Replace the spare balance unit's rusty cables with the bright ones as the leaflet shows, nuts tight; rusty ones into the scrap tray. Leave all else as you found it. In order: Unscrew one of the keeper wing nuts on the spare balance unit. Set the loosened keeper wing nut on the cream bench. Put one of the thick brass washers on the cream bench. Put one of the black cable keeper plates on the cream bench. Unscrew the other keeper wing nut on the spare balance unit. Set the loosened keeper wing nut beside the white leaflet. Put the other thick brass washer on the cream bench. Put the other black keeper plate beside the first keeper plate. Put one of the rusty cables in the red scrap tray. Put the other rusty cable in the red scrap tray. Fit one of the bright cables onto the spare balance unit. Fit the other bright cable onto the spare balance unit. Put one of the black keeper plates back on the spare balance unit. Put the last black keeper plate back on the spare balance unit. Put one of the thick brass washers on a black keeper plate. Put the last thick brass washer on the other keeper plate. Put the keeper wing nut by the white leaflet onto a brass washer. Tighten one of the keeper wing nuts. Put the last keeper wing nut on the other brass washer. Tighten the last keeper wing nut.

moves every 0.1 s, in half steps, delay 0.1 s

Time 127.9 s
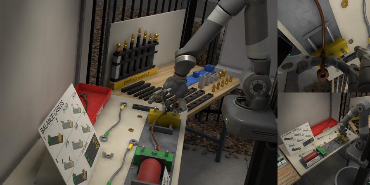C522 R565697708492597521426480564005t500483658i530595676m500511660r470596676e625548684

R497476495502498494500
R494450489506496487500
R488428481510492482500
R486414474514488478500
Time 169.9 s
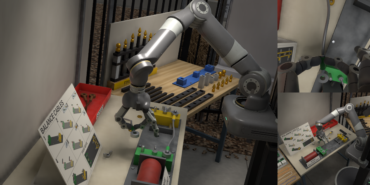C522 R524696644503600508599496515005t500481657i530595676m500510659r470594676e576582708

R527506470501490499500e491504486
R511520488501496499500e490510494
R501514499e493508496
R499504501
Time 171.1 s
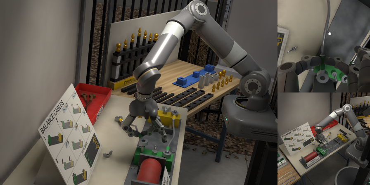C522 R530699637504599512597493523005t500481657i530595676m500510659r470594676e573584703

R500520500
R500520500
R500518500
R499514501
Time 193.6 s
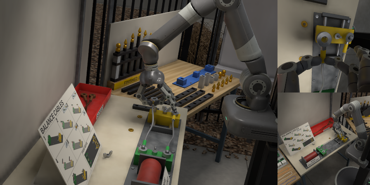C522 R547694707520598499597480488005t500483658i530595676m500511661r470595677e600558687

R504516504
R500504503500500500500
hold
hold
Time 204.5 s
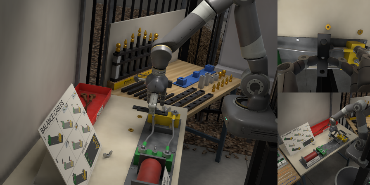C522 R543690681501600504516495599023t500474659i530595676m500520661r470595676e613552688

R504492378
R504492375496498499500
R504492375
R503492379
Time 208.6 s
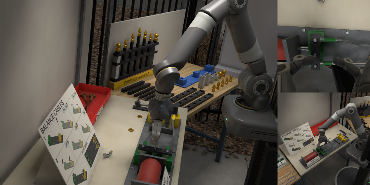C522 R546694630501600502515497599048t500463658i530625657m500535660r470618663e601558671

R496508619
R497510621e514492544
R497510621503502500500e511494545
R495508621
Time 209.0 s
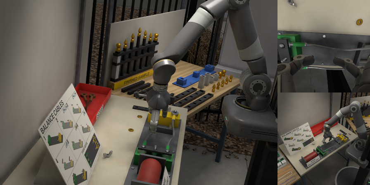C522 R545696657501600502515498599048t500463658i530625657m500535660r470619662e605555681

R496508619
R497508621
R496508622
R496510622503500500500
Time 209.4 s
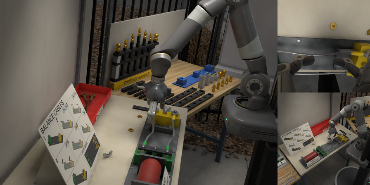C522 R543698684501600503516497599048t500463658i530625657m500535660r470619662e607555690

R496510619
R496508619
R497508621e497512551
R497508621e496516553
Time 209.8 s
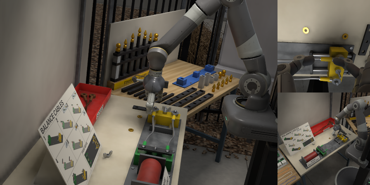C522 R542700711502600503515496599048t500463658i530625657m500535660r470619662e606556699

R496508622e493518550
R496508619503500503500e493520550
R497510615e493520550
R497512606e490524547
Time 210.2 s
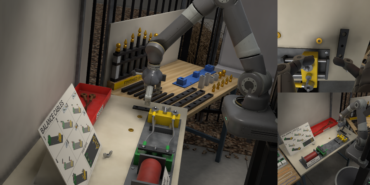C522 R541702738501600504515496599048t500463658i530625657m500535660r470619662e604561711

R497522582e487526542
R498532557e482528535
R499534531e483522522
R499530510e487516512
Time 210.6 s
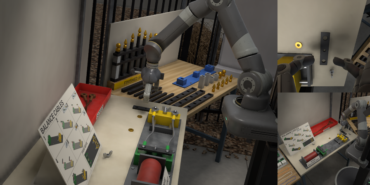C522 R540708755501600504515496599048t500464658i530625657m500535660r470619662e601567722

R500516500e492508503
R500504497503500500500e497500497
hold
hold
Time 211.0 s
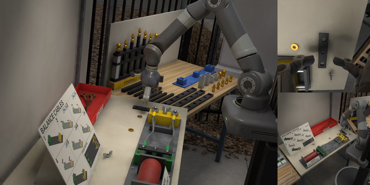C522 R540711755501600505515495599048t500464658i530625657m500535660r470619662e599569723

R500512500t500503500m500495500
R501524501t500504500
R500534500m500495500
R500536500t500503500m500495500
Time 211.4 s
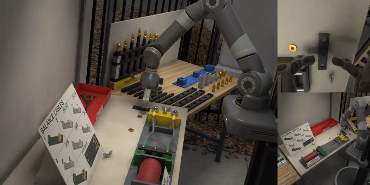C522 R540715756501600505515495599042t500466658i530625657m500531660r470619662e598570724

R501530501t500506500m500495500
R501522501m500495500
R500514500t500505500m500495500
Rm500495500
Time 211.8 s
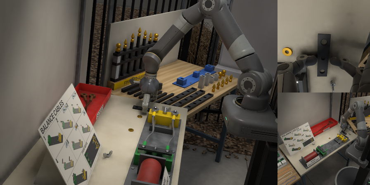C522 R541721756501600505515495599031t500471658i530625657m500526660r470619662e595574726

R499502499t500503499m500495500
R500500500t500503499m500495500
Rt500501498m500496498
Rt500501498i500498502m500495497r500504497
Rt500503498i500497503m500494497r500503498
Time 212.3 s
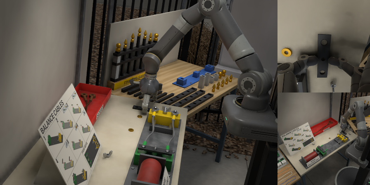C522 R540722756501600505515495599025t500473658i530625657m500522661r470619662e594574726

Rt500503499i500496503r500501499
R500498497
Ri500498502
Rt500504499i500495504m500493498r500501499
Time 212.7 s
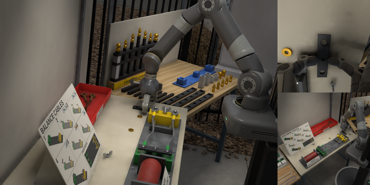C522 R540721756501600505515495599024t500473657i530620661m500521660r470618662e594574726

R500498500i500494505m500492497r500501499
Rt500505499i500496503m500491497r500501499
R500498500t500506498i500497502m500490496r500501499
hold
R500498500t500507497i500497502m500488494r500502499
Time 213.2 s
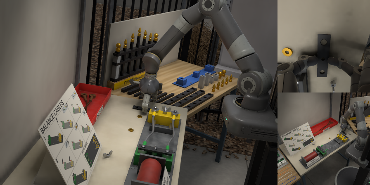C522 R540721755501600505515495599024t500473658i530614665m500521661r470614666e594574726

Rt500508497i500496503m500487494
R500496500t500509496i500495503m500486493r500501499
R500492500
R500488500t500510496i500497502m500485492r500497502
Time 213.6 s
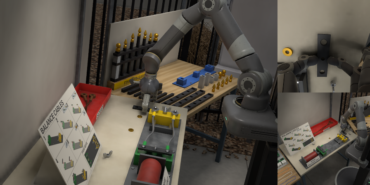C522 R540721755501600505515495599023t500473659i530611668m500520661r470616665e595574726

R500484500t500510495i500497502m500484491r500496503
R500480500t500511495i500496502r500495503
R500476500i500496502m500483490r500495503
R501476501
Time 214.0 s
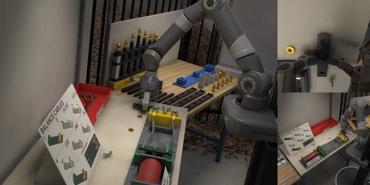C522 R540717755501600505515495599023t500474659i530605671m500520661r470611668e596572725

R501482501t500512494i500497501m500481490r500495503
R500488500i500497502m500481489r500494503
R500492500t500513493i500497502m500480489r500494503
Rt500514493i500497502m500479488r500494503
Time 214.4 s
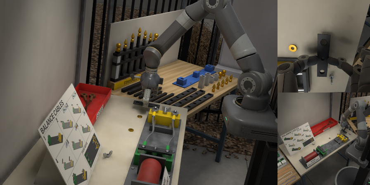C522 R540714756501600505515495599023t500474659i530602672m500520661r470604671e598570723

hold
Rt500515492i500497502m500478487r500495502
R501498499i500497502m500477487r500496502
R508488485i500496502m500477486r500496502
R517476469
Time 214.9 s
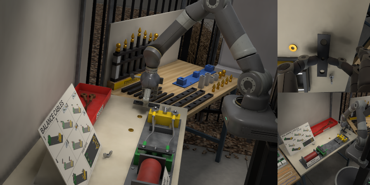C522 R541713755501600505515495599023t500474659i530599675m500520661r470598674e598570723

R525462453497500500500
R535454440
R542444428497500500500i500499500r500498501
R547436416
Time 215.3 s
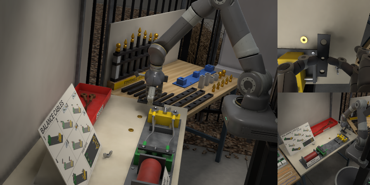C522 R545707748501600504516496599023t500474659i530596676m500520661r470596675e605562716

R550432413496500499500
R547440416
R540472431
R531506447497500497500
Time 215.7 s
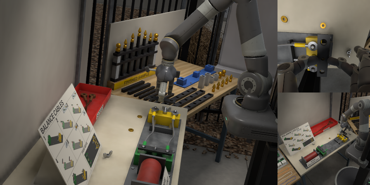C522 R556694730500600503515497599023t500474659i530595676m500520661r470595676e620551701

R514526472
R504534493e479510524
R501532499
R500524500
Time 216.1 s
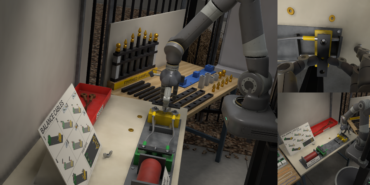C522 R561697720501600502515498599023t500474659i530595676m500520661r470595676e620551700

R500520500
R500520500
R500512500
hold
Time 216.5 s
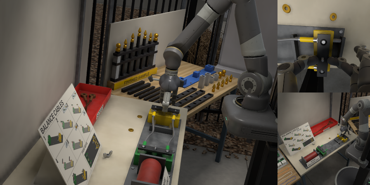C522 R561702720501600502515498599023t500474659i530595676m500520661r470595676e616553703

hold
hold
R500502500t500512494m500482491
Rt500504498m500494497
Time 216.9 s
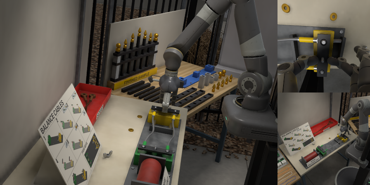C522 R561703720501600502515498599023t500473659i530595676m500520661r470595676e616553703

Rt500499500m500501500
Rt500497500m500502500
Rt500496500m500504500
Rt500494500i500505497m500507500r500506497
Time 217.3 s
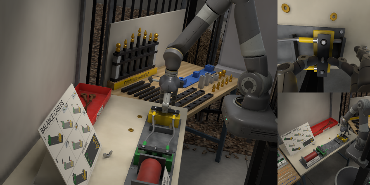C522 R561703720501600502515498599025t500472659i530595676m500521661r470595676e616553703

Rt500492500i500516491m500511500r500516491
Rt500495499i500517491r500517491
Ri500521487r500516490
Ri500516489m500502499r500514490
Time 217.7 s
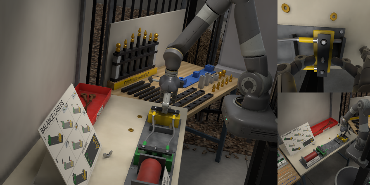C522 R561703720501600502515498599042t500466658i530610668m500531661r470609668e616553703

Ri500511491r500512490
Ri500506495r500509493
hold
Ri500504496r500503498
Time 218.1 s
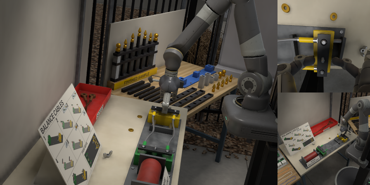C522 R561703720501600502515498599044t500465658i530621660m500532660r470622659e616553703

Ri500502498
hold
R500496500i500503497
R500480500
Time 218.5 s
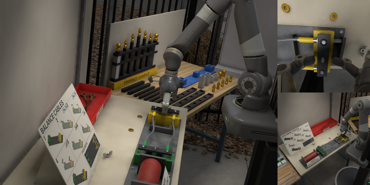C522 R561703720501600502515498599044t500465658i530622659m500532660r470625657e616553703

R496466502
R478464510
R455472521
R425494533
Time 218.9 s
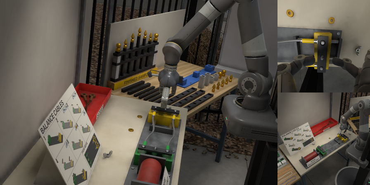C522 R558696722501600502515498599044t500465658i530622659m500532660r470625657e619552701

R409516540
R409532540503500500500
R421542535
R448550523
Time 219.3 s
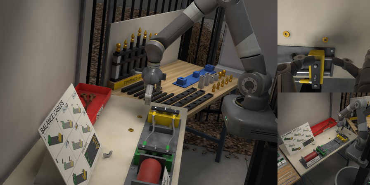C522 R541699729502600502515498599044t500465658i530622659m500532660r470625657e606559709

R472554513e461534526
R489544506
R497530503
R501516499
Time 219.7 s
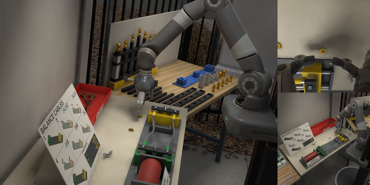C522 R533710733502600503515497599044t500465658i530622659m500532660r470625657e596567715

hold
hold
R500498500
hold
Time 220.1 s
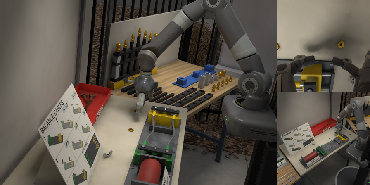C522 R533712732501600503515497599044t500465658i530622659m500532660r470625657e595568715

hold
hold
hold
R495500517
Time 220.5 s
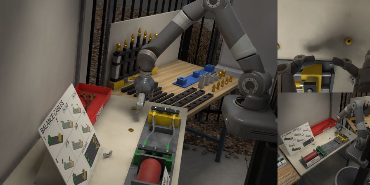C522 R533712732501600503515497599044t500465658i530622659m500532660r470625657e595568715

R488500538
R482500556
R476500567
R477500565
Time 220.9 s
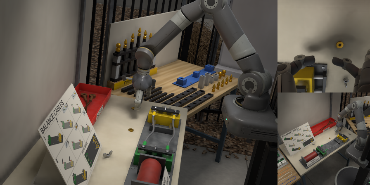C522 R530712742501600503515497599044t500465658i530622659m500532660r470625657e594570718

R481500561501500501500
R486500546
R492500530
R494500516
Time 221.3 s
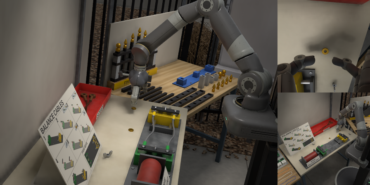C522 R525712754501600503515497599044t500465658i530622659m500532660r470625657e592575724

hold
hold
hold
R501512499t500507500i500503497m500495500
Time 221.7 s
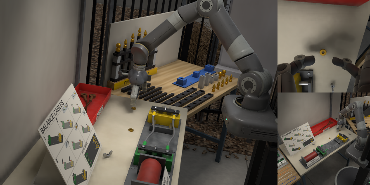C522 R525712755501600503515497599044t500465658i530622659m500532660r470625657e591575725

R501524499e495514512
R500534500
R500536503t500504500i500503497m500495500
R500532500m500495500
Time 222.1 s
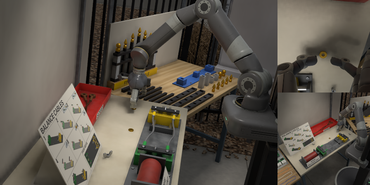C522 R525718755501600503515497599033t500471658i530621660m500528660r470625657e590578727

R500522500t500502500
R501512499t500503499m500495500
R500506500t500503499m500495500
R500502500t500504500
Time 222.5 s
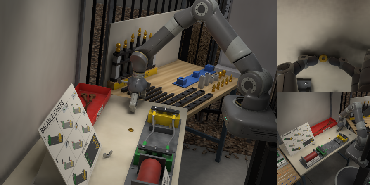C522 R525722755501600503515497599025t500474658i530621660m500522660r470625657e588581728

Rm500495500
Rt500504500m500495500
Rt500504500
Rt500500499m500499500
